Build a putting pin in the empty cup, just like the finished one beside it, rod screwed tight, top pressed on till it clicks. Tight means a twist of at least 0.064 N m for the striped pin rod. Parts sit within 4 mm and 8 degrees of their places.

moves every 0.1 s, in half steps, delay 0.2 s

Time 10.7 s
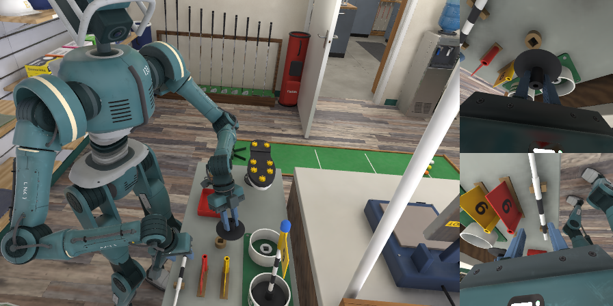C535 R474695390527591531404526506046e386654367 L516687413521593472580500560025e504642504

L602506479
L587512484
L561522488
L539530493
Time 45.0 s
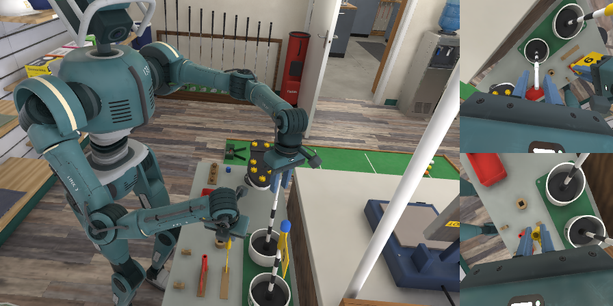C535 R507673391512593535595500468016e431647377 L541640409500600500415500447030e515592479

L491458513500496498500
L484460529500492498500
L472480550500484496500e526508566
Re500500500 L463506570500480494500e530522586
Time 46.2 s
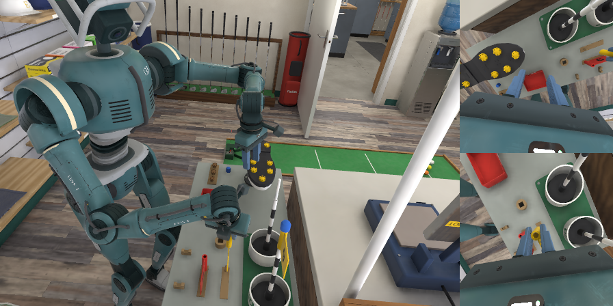C535 R509669392512593535595500468016e433644375 L522647448511599501442507419044e522600522

R537402515e545414463 L469558596498474494500
R539396517498500500500e546406471 L471558596498472494500
R539394519e545402481 L475558595496472494500
R539392519e546406497 L477560595496474494500
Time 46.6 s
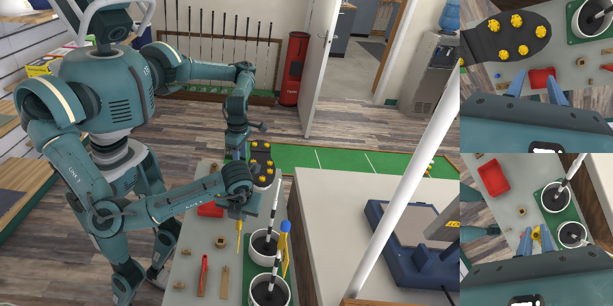C535 R517647396512593535595500468016e441628369 L515661470516599501461507408044e517604542

R539392519e547404509 L481562595496474494500
R543398519e545406521 L483564595496474494500
R551414524 L487566595496474494500
R560434528 L490566594496474494500
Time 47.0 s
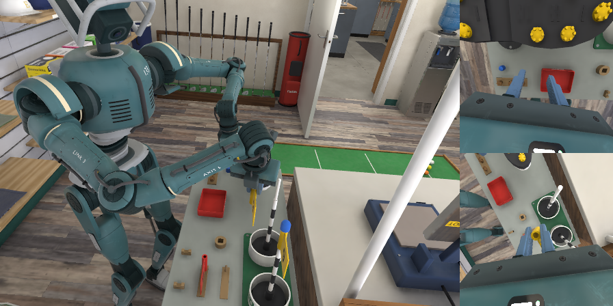C535 R526625400511593535595500469016e451608370 L511674490520598501479506402044e506605560

R564460530498500498500 L494568594497474492500
R558482528 L496568592497474492500
R543496519 L498566588494474494500
R527502510 L500560580494478494500
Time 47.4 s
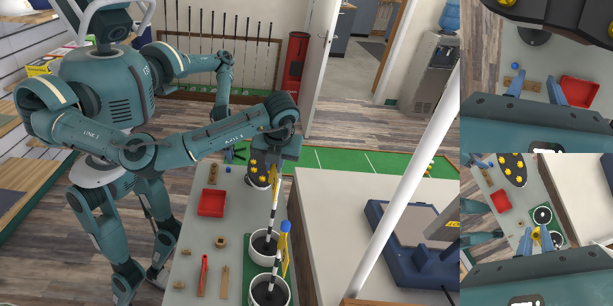C535 R538618407511593535595500469016e460593383 L510688509524597503499503400044e494602574

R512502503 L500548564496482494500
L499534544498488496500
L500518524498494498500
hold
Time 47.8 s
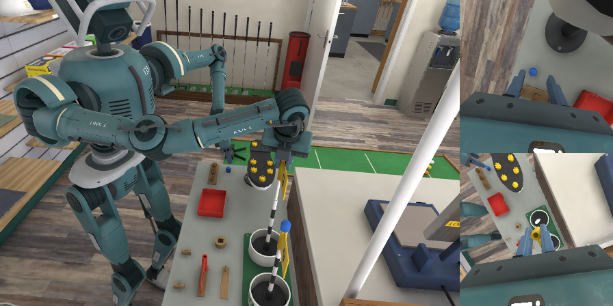C535 R540618408512593535595500469016e462590388 L510697521527596503510500401044e488599578

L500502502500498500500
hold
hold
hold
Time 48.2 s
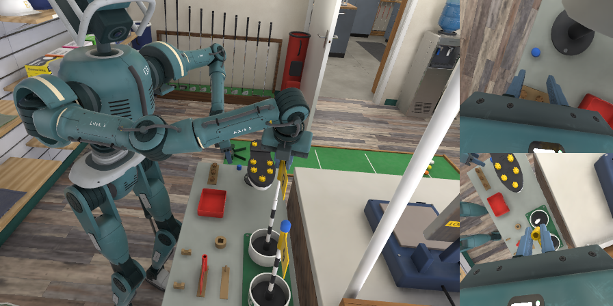C535 R540618407512593535595500469016e462590388 L510698521528596503511500401044e488599579

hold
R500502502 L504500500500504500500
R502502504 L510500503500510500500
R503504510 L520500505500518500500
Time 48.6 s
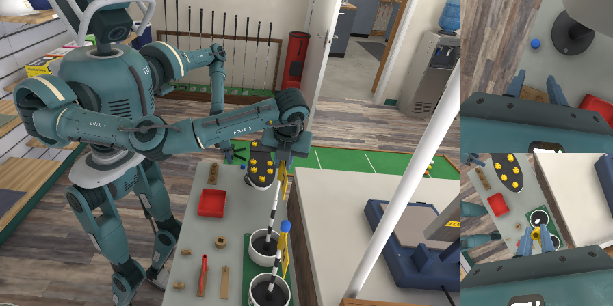C535 R540618408512593535595500469016e462590388 L510698521527596503510500401044e488599579

R503504516502500500500 L526500508500526502500
R503508518 L532502508500534502500
R503510516 L535502510500538500500
R503514512502500500500 L537502511498540498500
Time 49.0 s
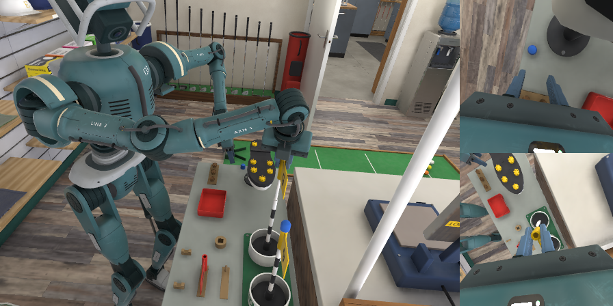C535 R541619410512593536595500469016e463591390 L515698523527596498493500400044e486597580

R501516508 L533502510498536498500
R500524504 L526500508500530498500
R500532502 L518500505500520498500
R500548500 L510500503500512500500
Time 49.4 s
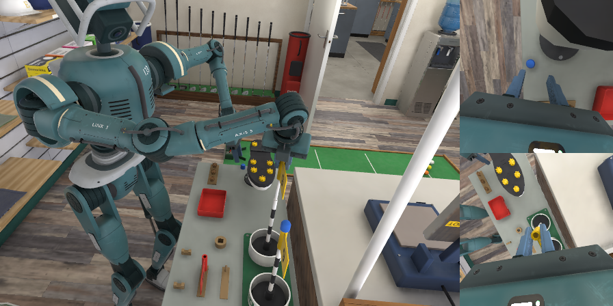C535 R541623412512592537595500469016e463593390 L522698525527596491468500405044e485595581

R500558500 L504500500
R500560500
R500556500
R500544500
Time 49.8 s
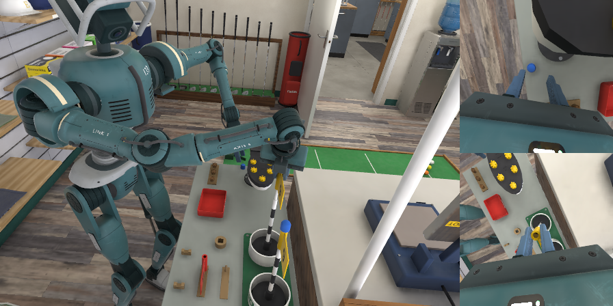C535 R541635412511592537595501469016e462600388 L523698525526596489463500407044e485595581

R500532500
R500516500
R500508500
hold
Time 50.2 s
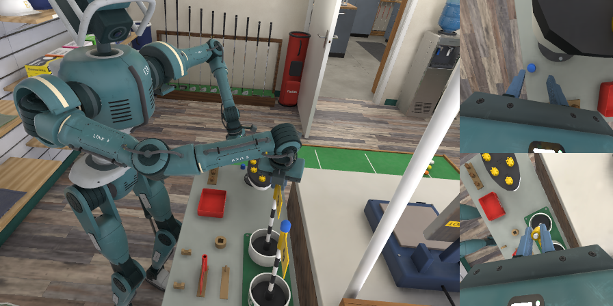C535 R541641412512592537595500469016e461605388 L523698525527596489463500407044e485595581

hold
R500502500500500502526 L506508502
R500500500 L510516503500500500497
R500498500 L516530505
R500490500 L518542507
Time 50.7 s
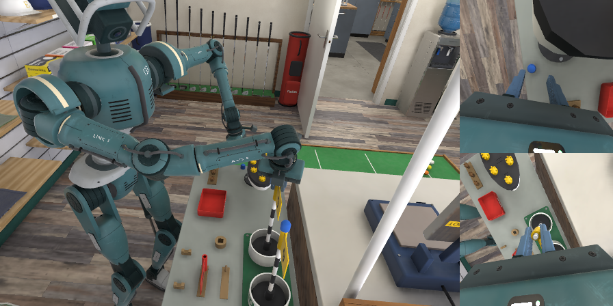C535 R541641412511592537595501469026e462604389 L524700525526596489463500407043e485596580

R500472500 L514548507
R500452500 L510546505
R492434497 L504536502
R481426491e490474473 L500524500500500500460
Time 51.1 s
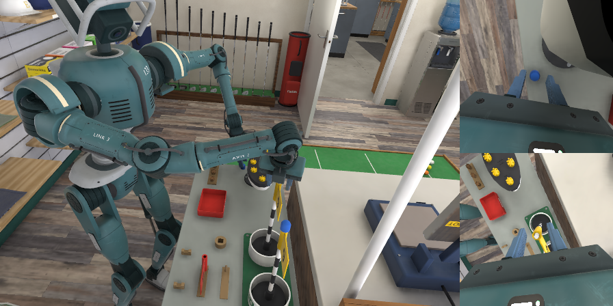C535 R541634412511592537595501469042e462601389 L527710526526596489463500407041e489601577

R457438479 L500510500e506506494
R434458465 L500504500
R415480456502500500500 L502498498500500498500
R403496449e432542403
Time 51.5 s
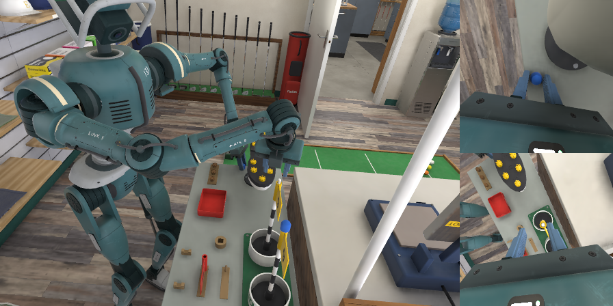C535 R531622407511593536595500469042e458600379 L528712526527596489463500407022e491602576

R399502447e417518396
R401502449502500502500e411498402
R413502456e421498424
R430502465
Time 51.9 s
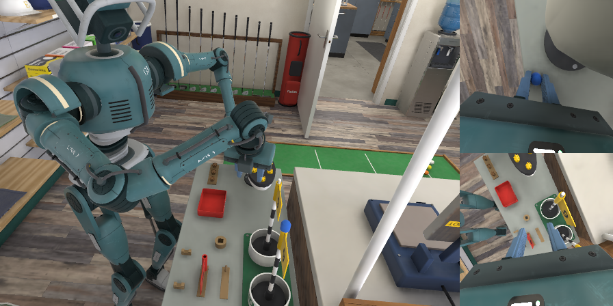C535 R513622398512592536595500469042e442605359 L527712526527596489463500407022e491602576

R455502479
R477502488e477496482
hold
R498500498
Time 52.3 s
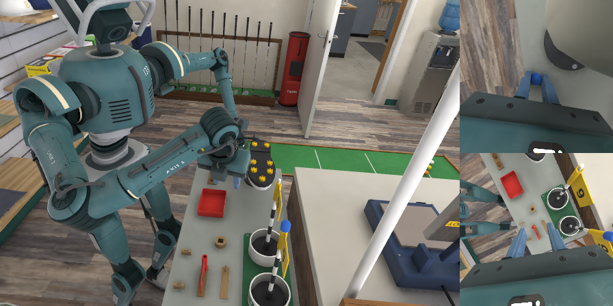C535 R502622392512592536595500469042e433605351 L527712526527596489463500407022e491602576

hold
hold
L496494502
L490482501
L480462501
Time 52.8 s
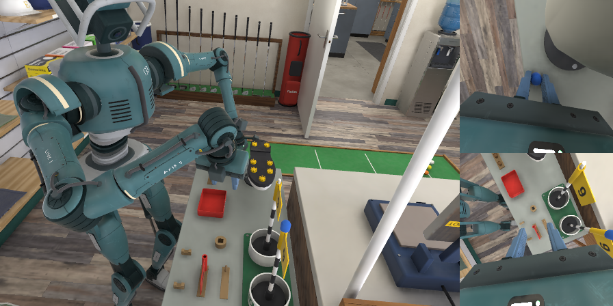C535 R502623392511592536595501469042e433605351 L527712526527596489463500407022e490602576

L470444496
L467430488500502500500
L468424472500504500500
L473424450500508502500
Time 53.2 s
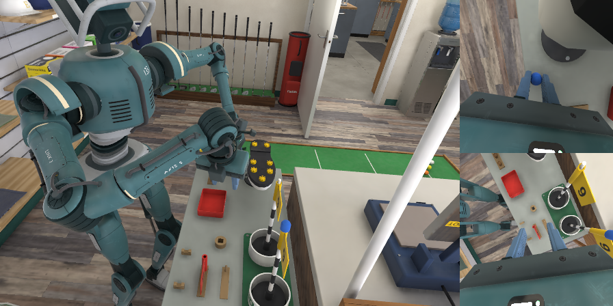C535 R502623392511592536595501469042e433605351 L521699525527596489462500407022e485596581

L483426431500512502500
L492428419500512502500
L496428412500512502500
L498428408500514500500
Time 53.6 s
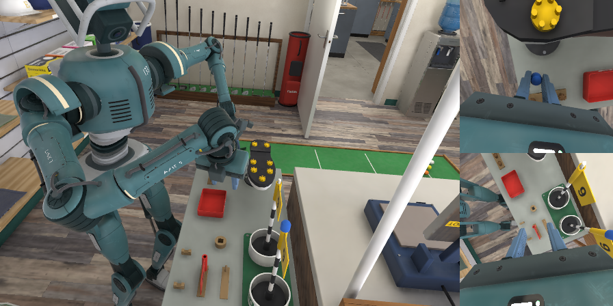C535 R502623392511592536595501469042e433605351 L518685513526596487456500410022e484594581

L500430406500514500500
L504432408500514500500
L508432406500514502500e566520442
L513432405500514502500
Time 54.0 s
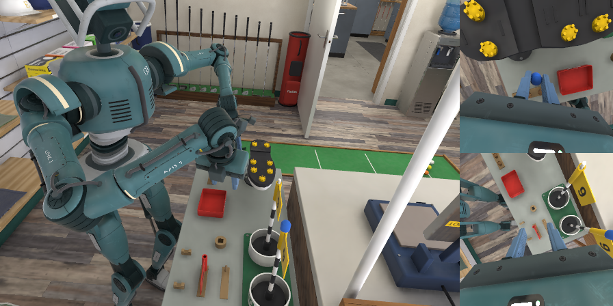C535 R502623392511592536595501469042e433605351 L517670494524596485448500415022e494600574

L517434405500514500500
L517436405500514500500
L521438405500512500500
L525438403498512500500
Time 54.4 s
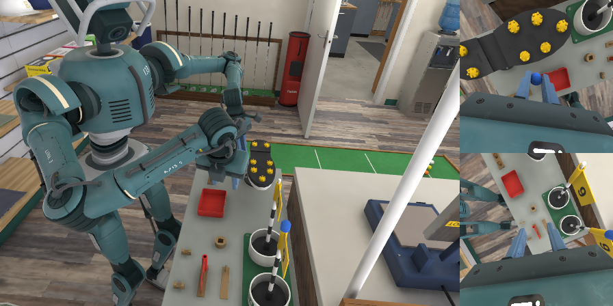C535 R502623392511592536595501469042e433605351 L520657475522596483439500421022e508602559

L529440404498514500500
L531442404500514500500
L533444404500514500500
L537446406498514498500
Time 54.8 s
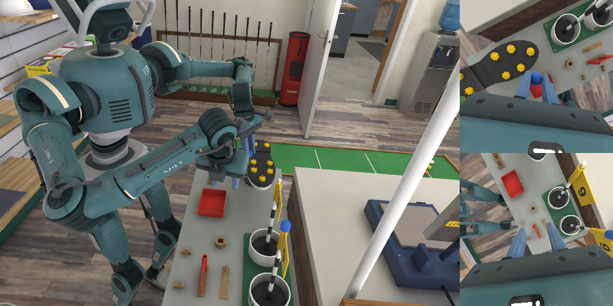C535 R502623392511592536595501469042e433605351 L526644455520596481432500427022e518601539

L541448407498514498500
L543450407498512498500
L545452405498512500500
L543460403498514500500
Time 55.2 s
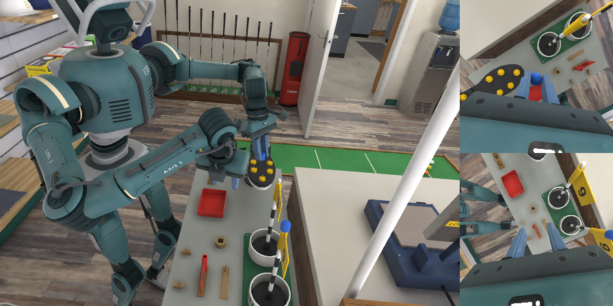C535 R502623392511592536595501469042e433605351 L534633435518596479425500434022e523596520

L539470402498514498500
L528484410498512498500
L519494423498510498500
L512500449
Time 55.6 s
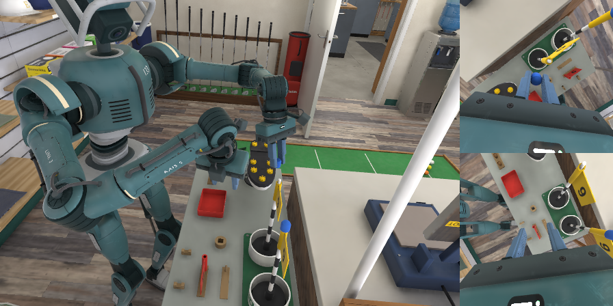C535 R502623392511592536595501469042e433605351 L541626415516596477419499441022e522592500

L506502472500502498500
L503502488
hold
hold
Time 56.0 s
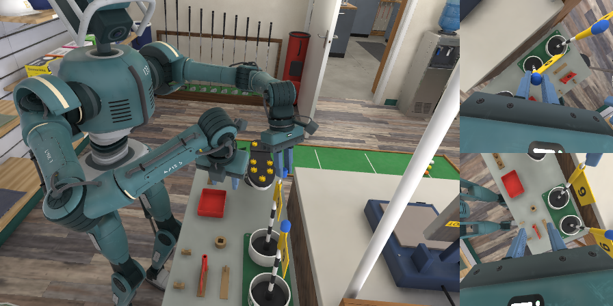C535 R502623392511592536595501469042e433605351 L543626408516596477417500444022e520591492

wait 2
L500502502
L498504502
L496508502
L494510504
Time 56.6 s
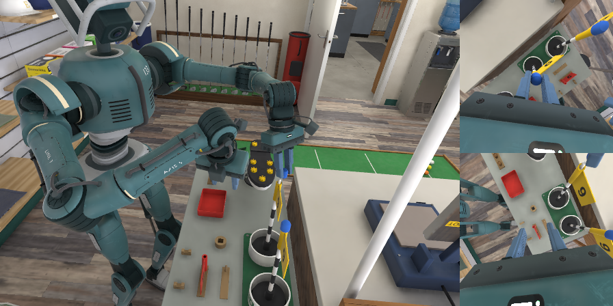C535 R502623392511592536595501469042e433605351 L543626408516596476418500443022e520591493

L496512504498500500500
L496514504
L496516502
L498516500
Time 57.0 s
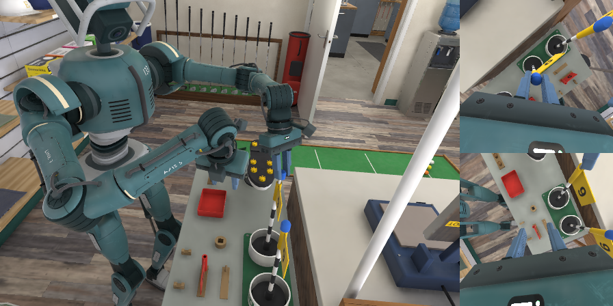C535 R502623392511592536595501469042e433605351 L542629408517596476418500443022e520593494

L500518500
L500520500
L500522500
L500522502
